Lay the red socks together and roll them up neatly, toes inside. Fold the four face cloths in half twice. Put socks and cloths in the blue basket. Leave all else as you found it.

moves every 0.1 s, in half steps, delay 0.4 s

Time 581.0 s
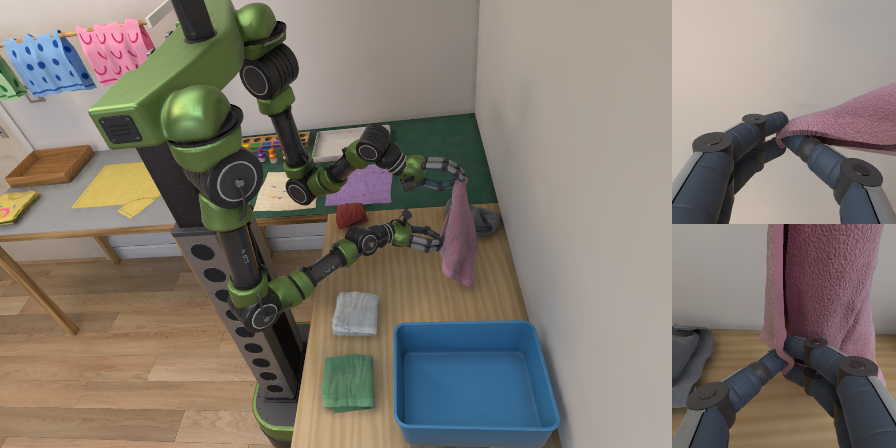C542 R530734483595527487491483402000t500493647i512507648m488505647e410706418 L543679485595512471489599507000t500507646i512495648m488495647e434707535

R482478463475490497500 L491498523528514488500
R484476464474490499500 L491500523529514486500
R485474465474488499500 L491502523529514486500
R488472465474488499500 L491504523531514487500
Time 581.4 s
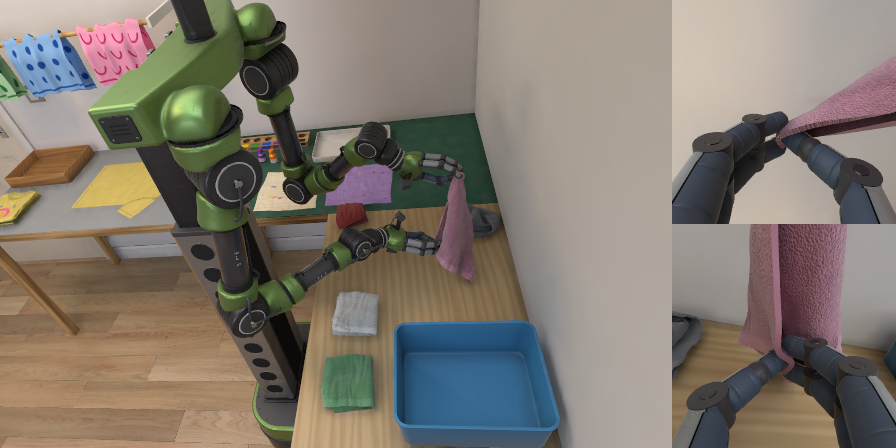C542 R526731477596525489497470405000t500493646i512507648m488505647e403705414 L542678488593511465498597523000t500507646i512495648m488495647e431707537

R491470464472488498500 L490504522531514487500
R492470463472488498500 L491504520532516486500
R496468463472488498500 L491506520532516486500
R498466464474488499500 L491508520530516485500
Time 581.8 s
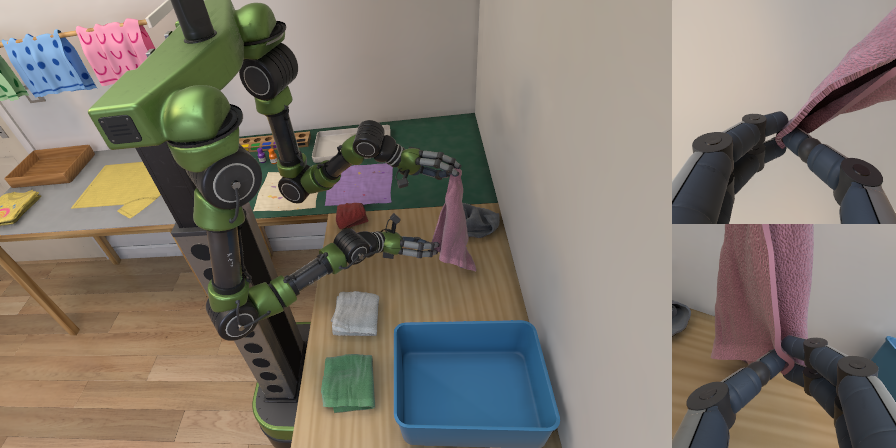C542 R523727471597523492503455411000t500493646i512507648m488505647e398703413 L541679492591510459508592540000t500507646i512495648m488495647e427707539

R501466464472488498500 L490508518529516486500
R504464466472488498500 L490510518531516487500
R506464467472490498500 L490510515532514486500
R509464470474490499500 L490512515532514486500
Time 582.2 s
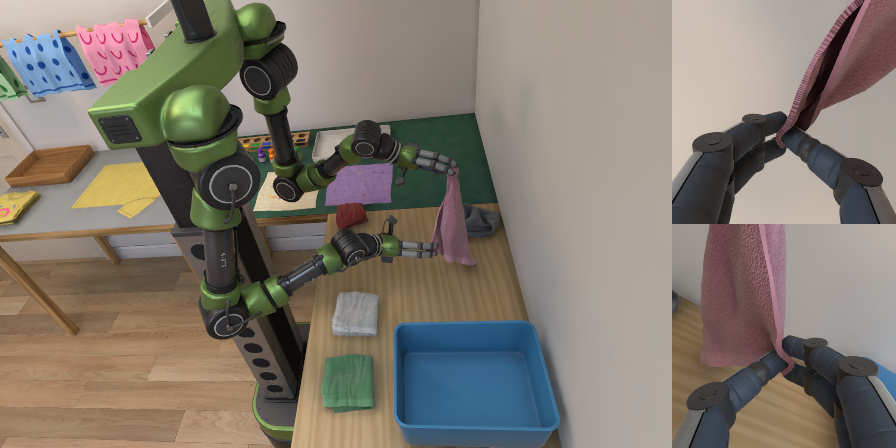C542 R522722465598521496509441420000t500493646i512506648m488505647e393702413 L540680496587512453519581555000t500507646i512494648m488495647e422707541

R509462470474490499500 L490512515529514486500
R512462469474488499500 L489512512529516486500
R512462472474488499500 L490514510529516486500
R515462474474490499500 L490514510528514488500
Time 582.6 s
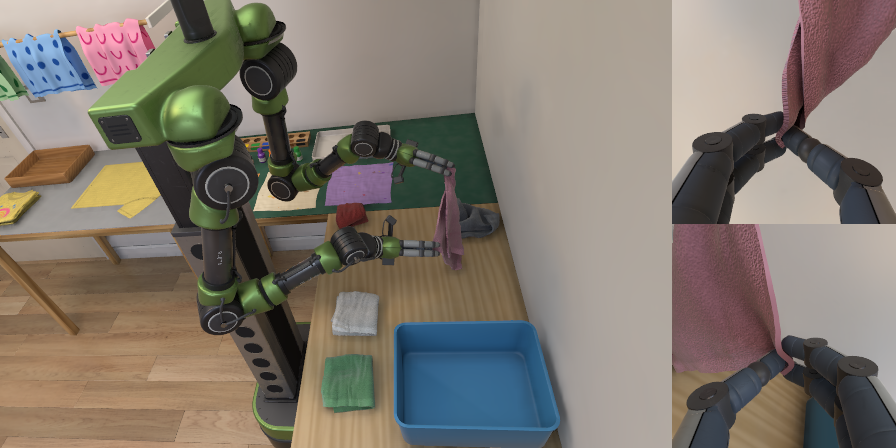C542 R523716459598520500514429431000t500494646i512506648m488505647e391702416 L538682498583514447531568567000t500507646i512494648m488495647e417707542

R517462475474490499500 L490514508528514488500i500515492
R519462477477490498500 L490514508528514488500
R518464478477490498500 L491514506525514488500
R510464482478492500500 L489514505525512488500t500483491
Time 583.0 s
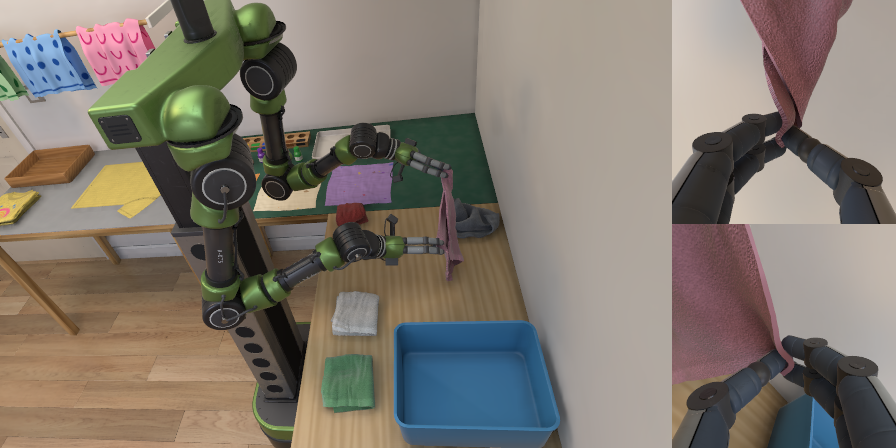C542 R525709454598519504518419444000t500494646i512507648m488505647e392703420 L537684500579518442543552574000t500506646i512494648m488495647e413706543

R501466484478492500500 L491514503524512490500
R496468485481492499500 L491514503524510490500
R495468487481492499500 L491514503521510490500
R494470488482492497500 L492512501518510491500
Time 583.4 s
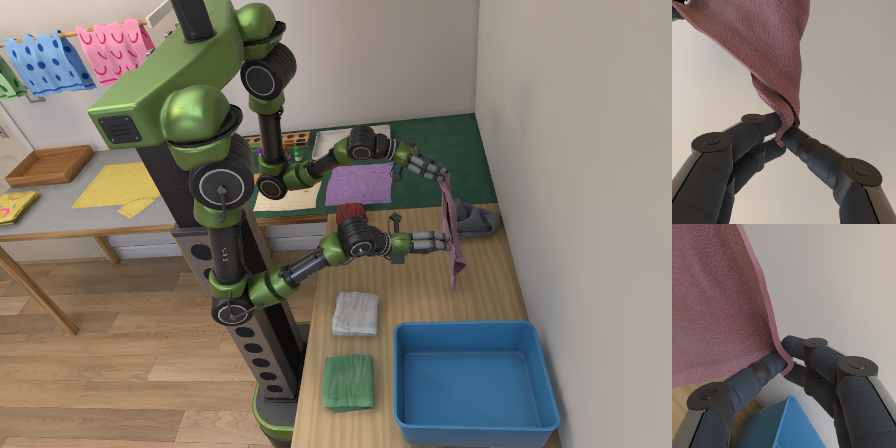C542 R528703450598519508521412458000t500494646i512507648m488505647e397704423 L535687501576522438552536577000t500506646i512494648m488495647e409705544

R495470489484494499500 L492510501518510491500
R496474492486494500500 L493510500517508493500
R497476493487494501500 L493510500515508493500
R496484495491496499500 L494506498511504495500
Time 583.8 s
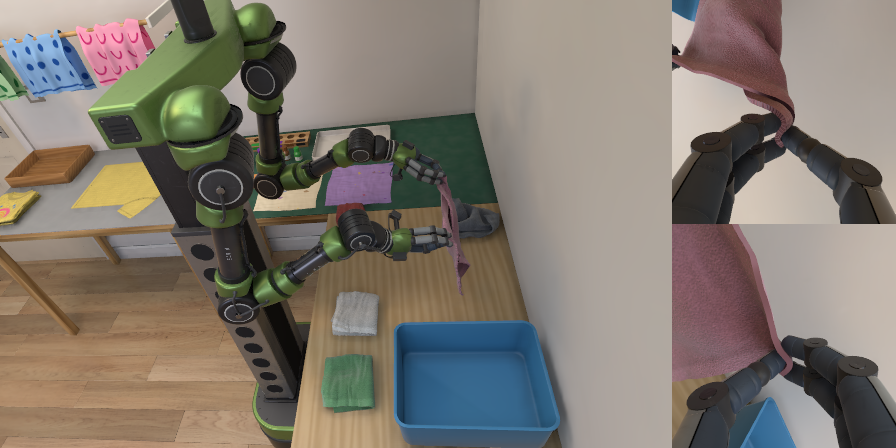C542 R529697447597520510522407470000t500494646i512507648m488505647e401705425 L534690502573527437559521578000t500506645i512493648m488495647e406704544

L496502499
hold
hold
hold
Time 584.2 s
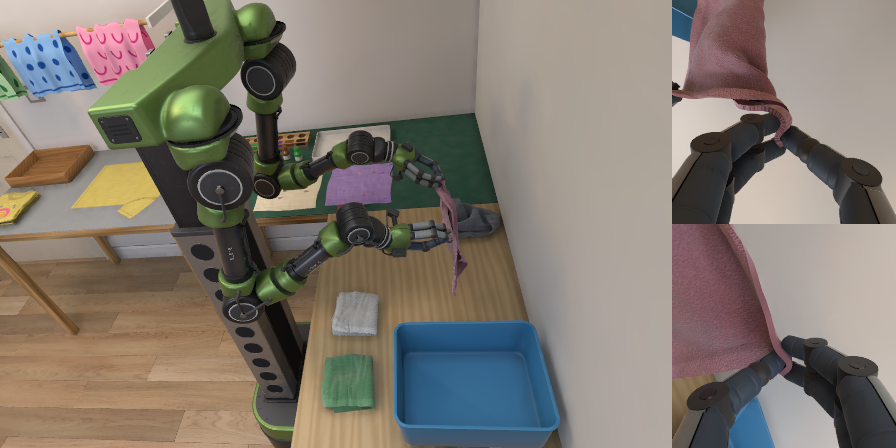C542 R528693446597521513523405480000t500494646i512507648m488505647e403706425 L533692502571530436564511576000t500506645i512493648m488495647e404704544

hold
hold
hold
hold
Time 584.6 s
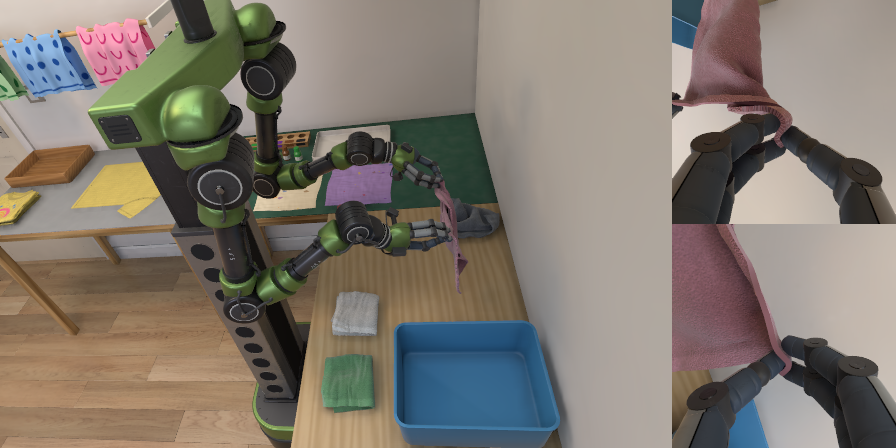C542 R528692446597521513523404482000t500494646i512507648m488505647e403706425 L532692502571530436565508576000t500506645i512493648m488495647e404704545

hold
hold
R499498502 L497498500478492521500
R498498506 L497498500454482541500
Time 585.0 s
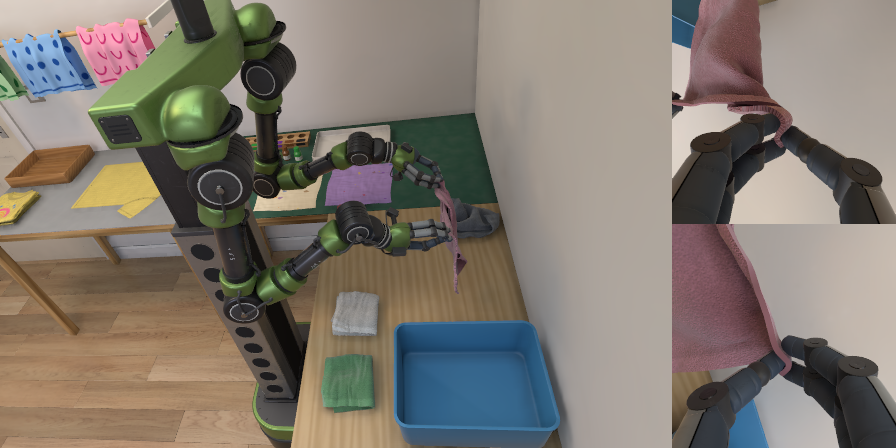C542 R528692446597520513523404482000t500494646i512507648m488505647e403706425 L532692502571530436565508576000t500506645i512493648m488495647e404704545

R500500507 L499498502438474557500
R499500509 L500500500431470564500
R500500507 L498500499428468569500
R500498507 L498498499424466571500
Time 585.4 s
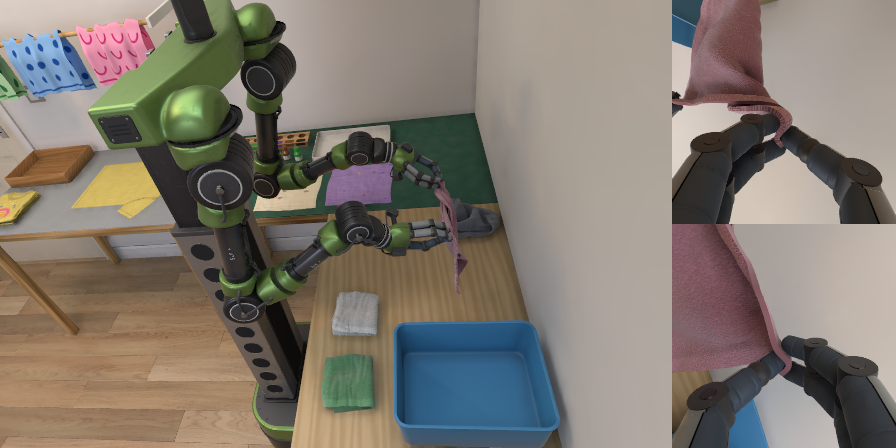C542 R528692446597520513523404482000t500494646i512507648m488505647e403706425 L532692502570530436564513576000t500506645i512493648m488495647e404704545

R498498506 L497498500421466574500
L497498500420466576500
R498500503 L497500500419466578500
L497500500417466577500
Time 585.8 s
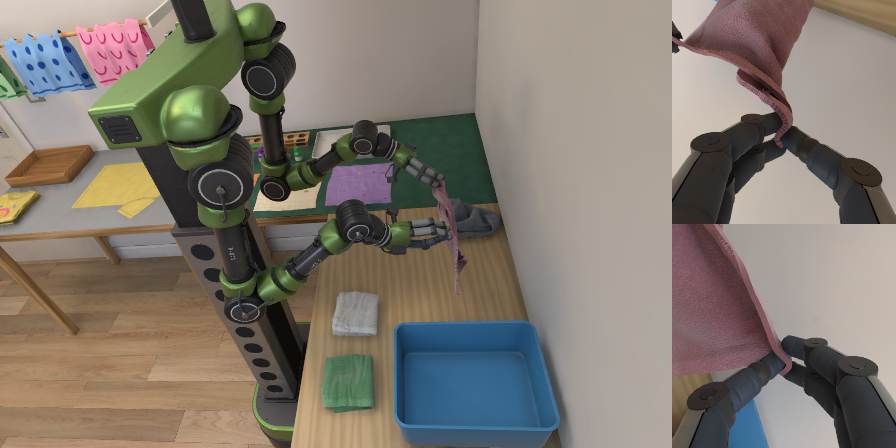C542 R528692447597520513523404482000t500494646i512506647m488505647e404706425 L533692502571530436537562569000t500505645i512494648m488496647e413706541

L497500500417466577500
L497498500417466577500
R497498500 L497498500419466575500
L497498500420466573500
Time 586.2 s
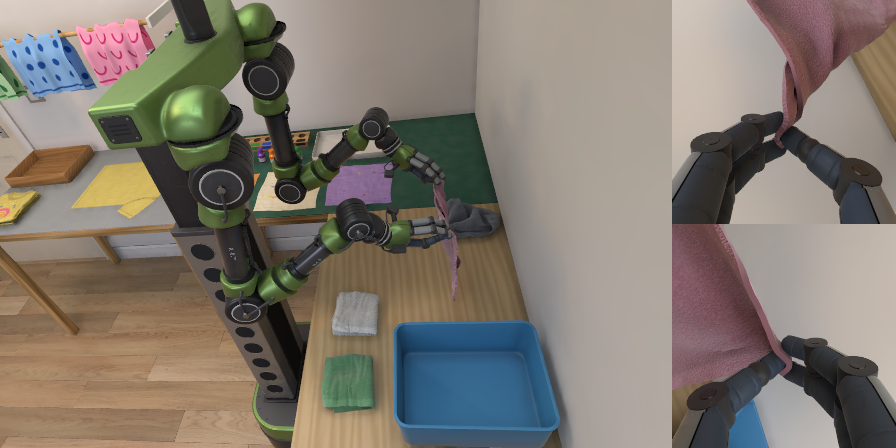C542 R528692448597520513523404482000t500494646i512506647m488505647e404706425 L533692501571530436489594532000t500505645i512494648m488496647e424707538

L497498500423468573500
R497498500 L497498500425470570500
L497498500427470566500
L496500499433472561500
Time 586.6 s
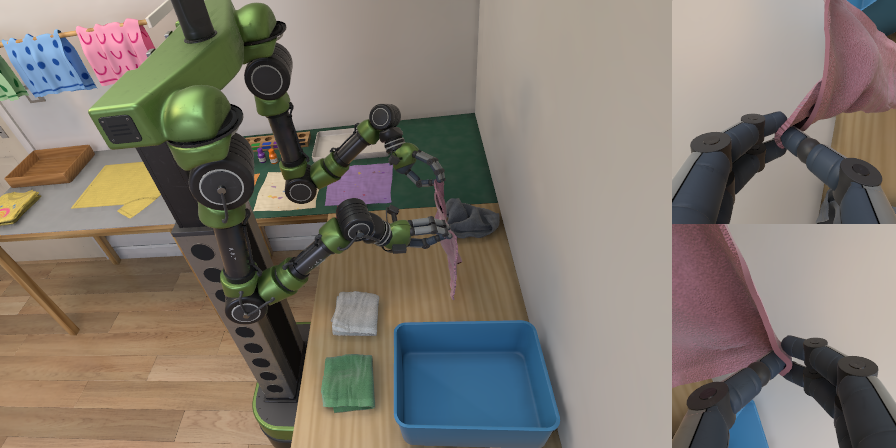C542 R528692448597521513523404482000t500494646i512506647m488505647e404706425 L533692502571530436446582479000t500505645i512494648m488496647e430707538

L496500499454480541500
hold
hold
L497500500497500500500
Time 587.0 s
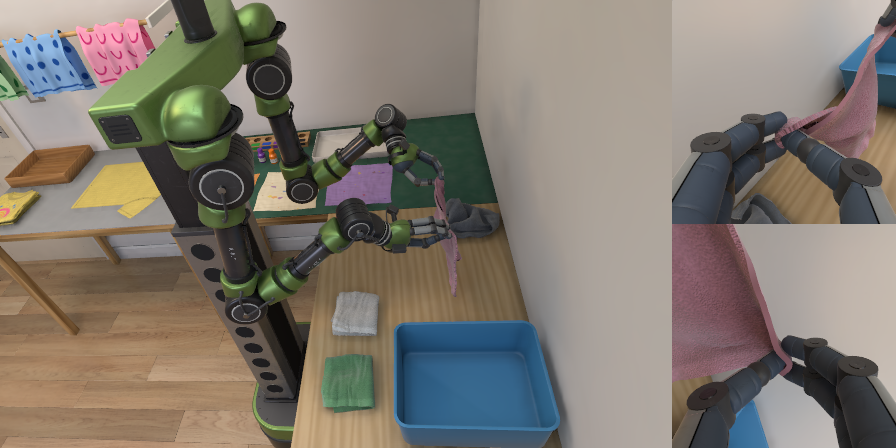C542 R528692448597521513523404482000t500494646i512506647m488505647e404706425 L533692502570531436429535439000t500505645i512494648m488496647e430707538

hold
L497498500
hold
L498498499499498504500
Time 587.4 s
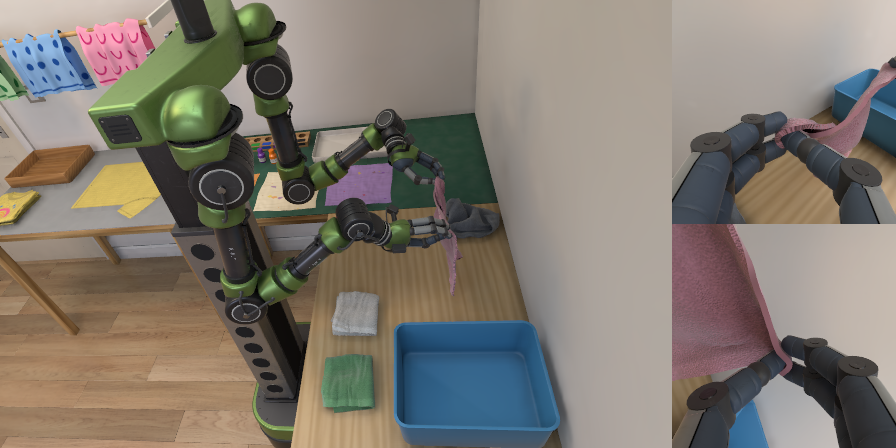C542 R528692448597520513523404482000t500494646i512506647m488505647e404706425 L532692502570531436431508428000t500505645i512494648m488496647e427707537

L498498499495494511500
L498498499493490517500
L497496500491488520500
L496496499488488524500
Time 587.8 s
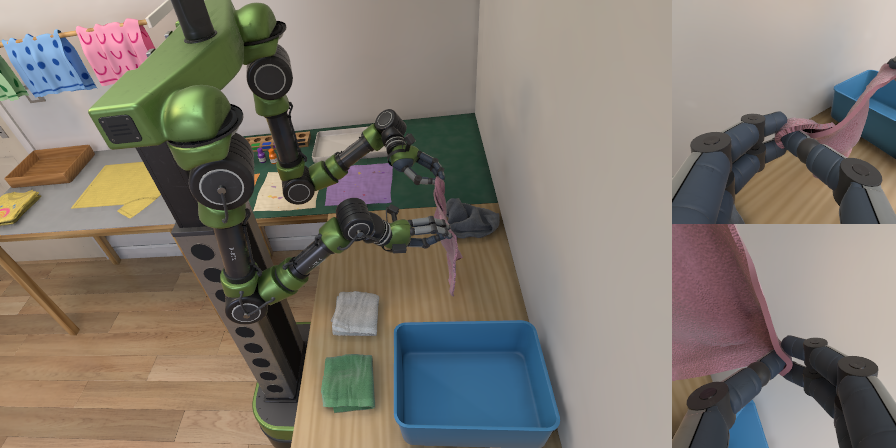C542 R528692448597520513523404482000t500494646i512506647m488505647e404706425 L532692502570530436431508428000t500505645i512494648m488496647e427707537

L498498499487486525500
L498498499486484527500
L498498499485484529500
L496496499484484530500
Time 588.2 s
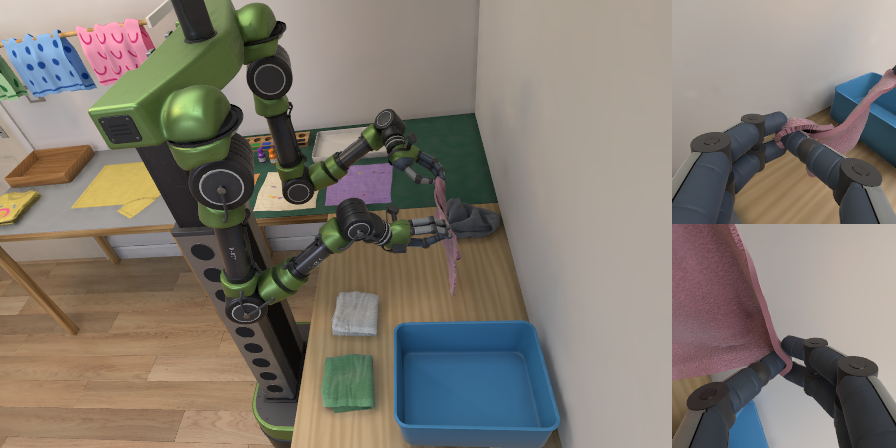C542 R528692448597520513523404482000t500494646i512506647m488505647e404706425 L533692502570534438434500425000t500505645i512494648m488496647e427707537

L497496500484482530500
L498496499484482533500
L498498499484482533500
L498498499484482533500
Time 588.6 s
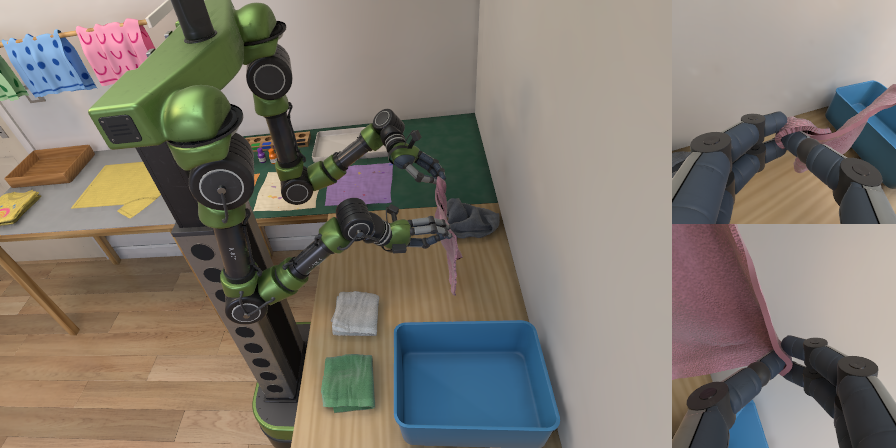C542 R528692448597520513523404482000t500494646i512506647m488505647e404706425 L533692502570541441442483420000t500505645i512494648m488496647e426707537

L497498500484482533500
L497496500483480535500
L498496499483480535500
L498496499483480532500
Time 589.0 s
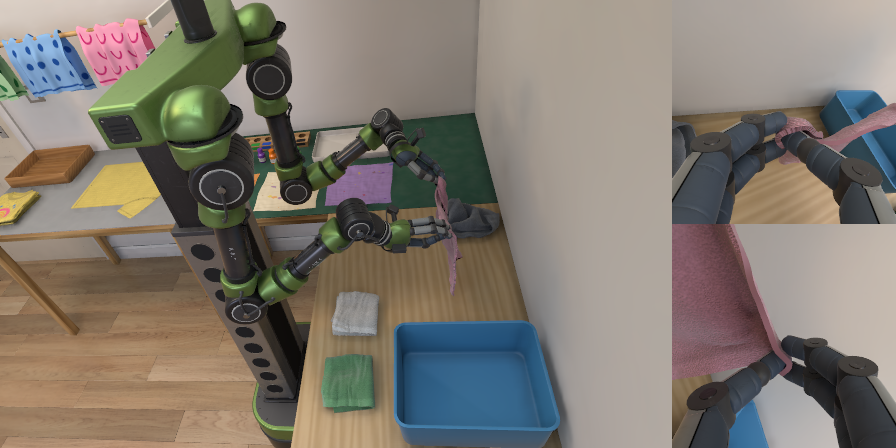C542 R528692448597520513523404482000t500494646i512506647m488505647e404706425 L533692502567549444456465417000t500505645i512494648m488496647e425707537

R497498498 L498498499483482532500
R498498496 L499498502484482530500
L499498502485482531500
R496500495 L500496500487484530500
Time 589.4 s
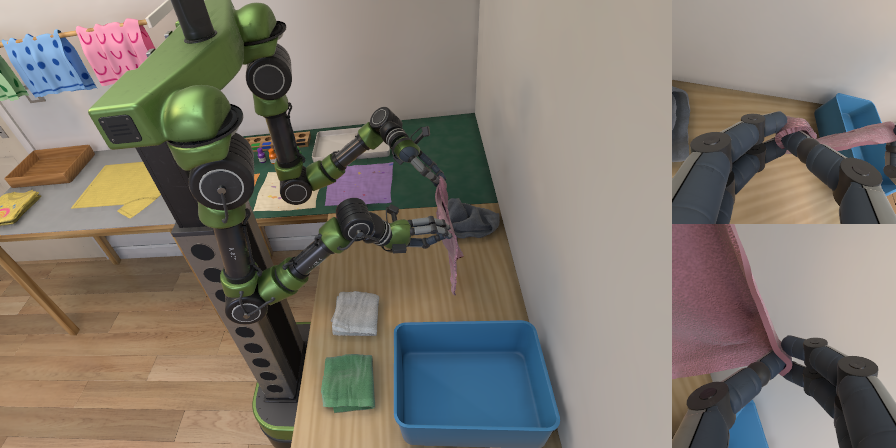C542 R528692448597520513523404482000t500494646i512506647m488505647e404706425 L532692502562557446475450417000t500505645i512494648m488496647e425707537

R497500493 L498496499487484530500
R497498493 L498498499486484527500
R497498493 L497498500487486525500
R497498493 L497498500488486524500
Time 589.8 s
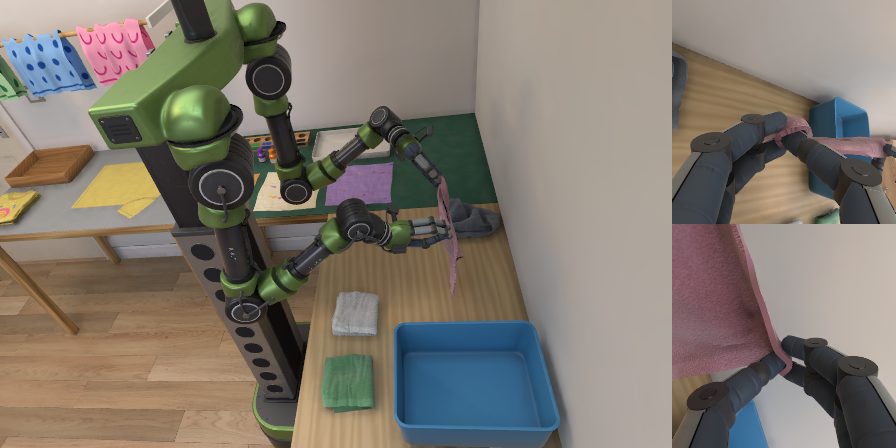C542 R528692448597520513523404482000t500494646i512506647m488505647e404706425 L533692502557563447495439421000t500505645i512494648m488496647e426707537

R497498493 L497498500490488522500
R496498495 L498498499491490516500
hold
hold
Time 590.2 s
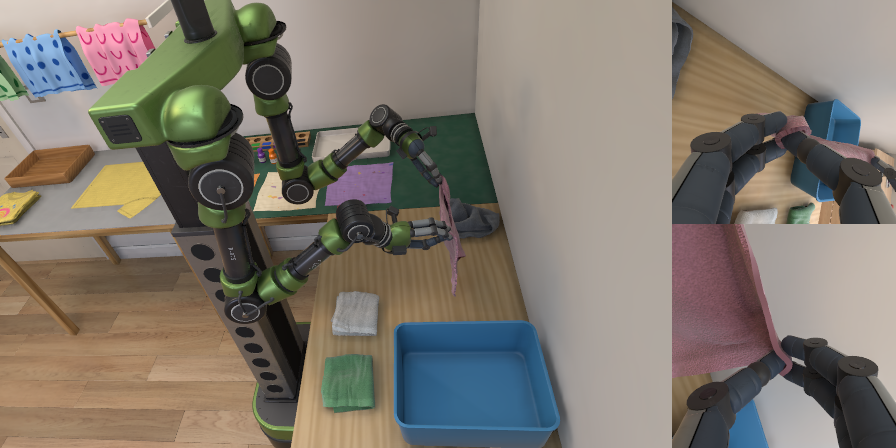C542 R528692447597520513523404482000t500494646i512506647m488505647e404706425 L533692502550568447513433427000t500505645i512494648m488496647e427707538

hold
hold
hold
L497500500
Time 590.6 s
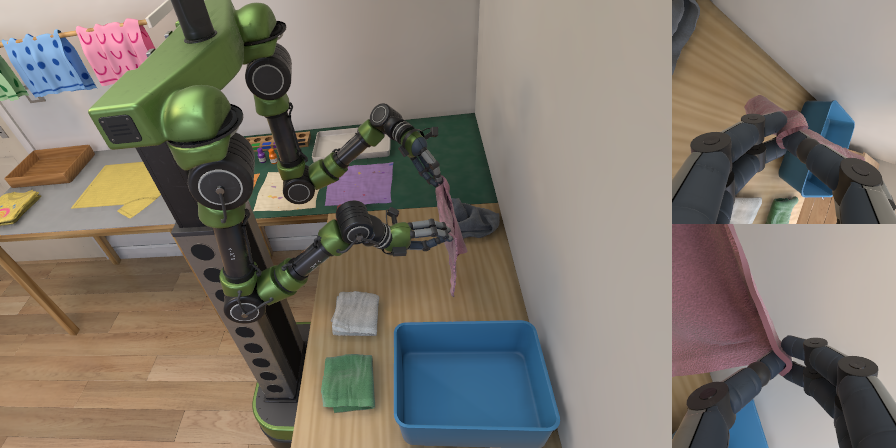C542 R528692446597521513523404482000t500494646i512506647m488505647e403706425 L533692501546570446524431432000t500505645i512494647m488496647e428707538

hold
hold
hold
hold
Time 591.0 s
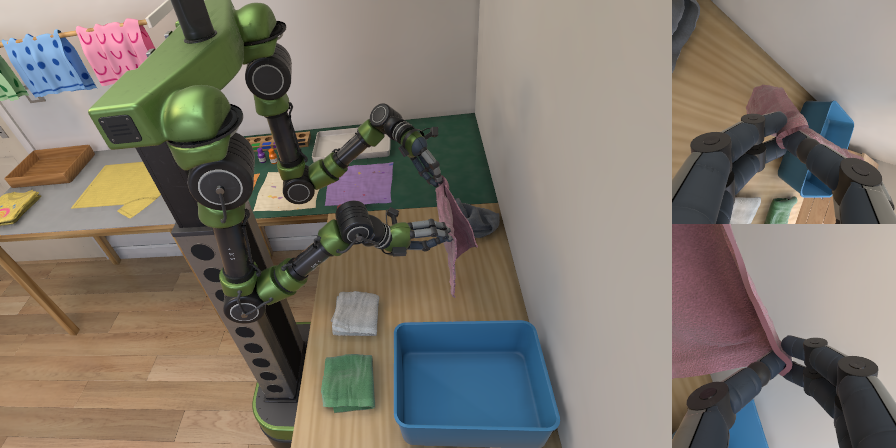C542 R528692446597520513523404482000t500494646i512506647m488505647e403706425 L533692501546570446524431432000t500505645i512494648m488496647e428707538

hold
hold
hold
hold
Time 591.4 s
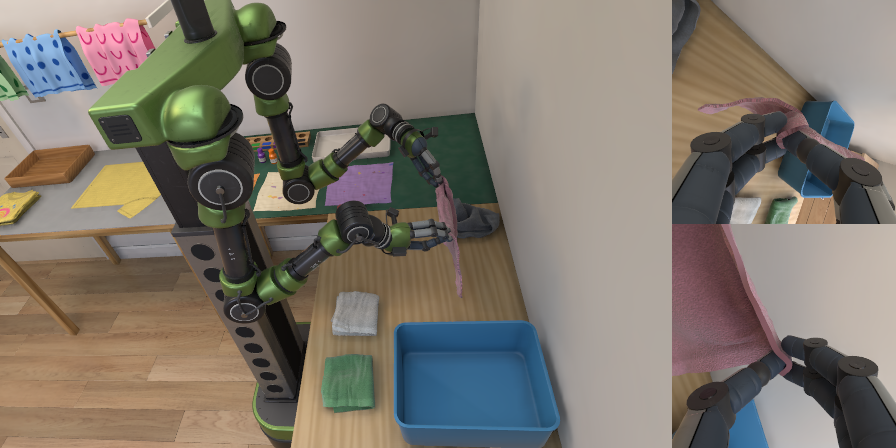C542 R528692446597520513523404482000t500494646i512506647m488505647e403706425 L533692501546570446524431432000t500505645i512494648m488496647e428707538

hold
hold
hold
hold
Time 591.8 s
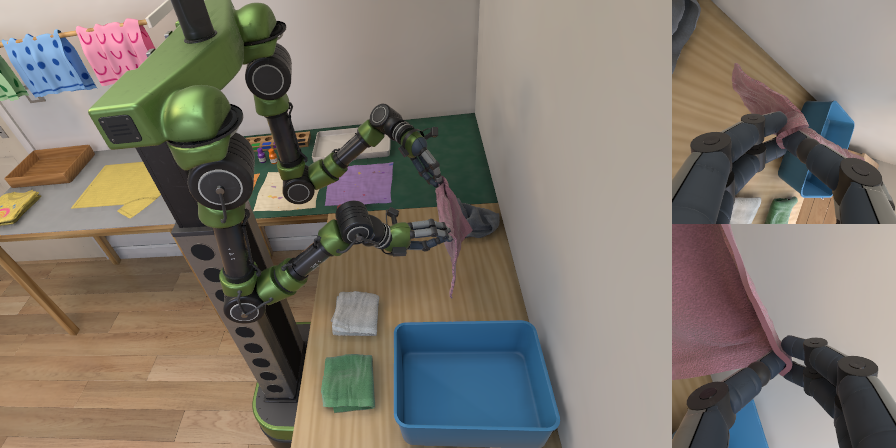C542 R528692446597520513523404482000t500494646i512506647m488505647e403706425 L533692501546570446524431432000t500505645i512494648m488496647e428707538

hold
hold
hold
hold
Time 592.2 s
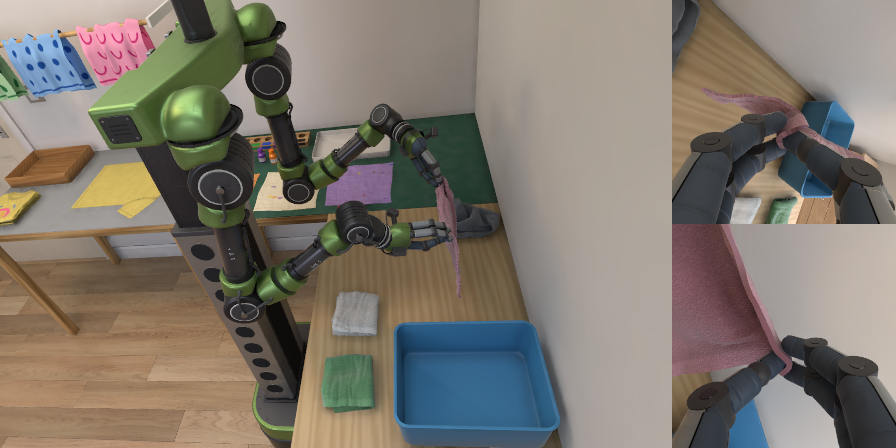C542 R528692446597520513523404482000t500494646i512506647m488505647e403706425 L533692501546570446524431432000t500505645i512494648m488496647e428707538

hold
hold
hold
hold
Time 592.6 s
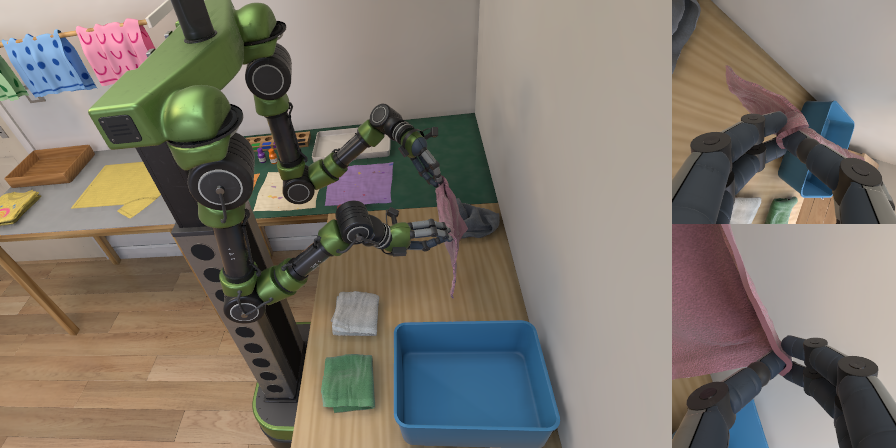C542 R528692446597520513523404482000t500494646i512506647m488505647e403706425 L533692501546570446524431432000t500505645i512494648m488496647e428707538

hold
hold
hold
hold
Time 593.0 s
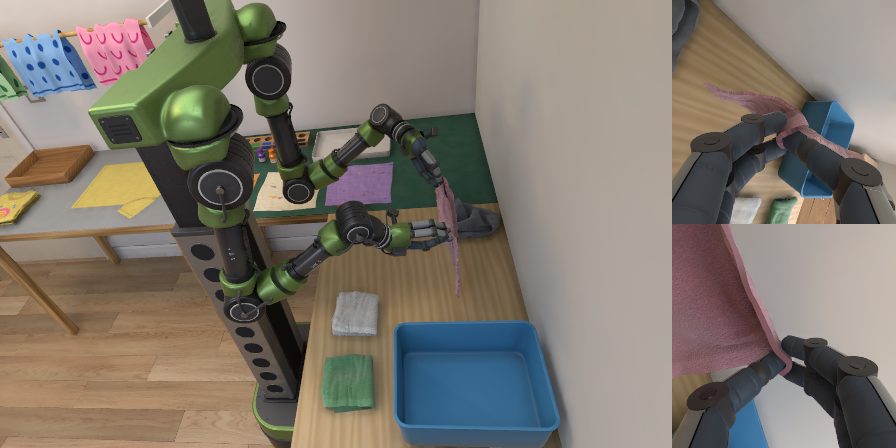C542 R528692446597520513523404482000t500494646i512506647m488505647e403706425 L533692501546570446524431432000t500505645i512494648m488496647e428707538

hold
hold
hold
hold
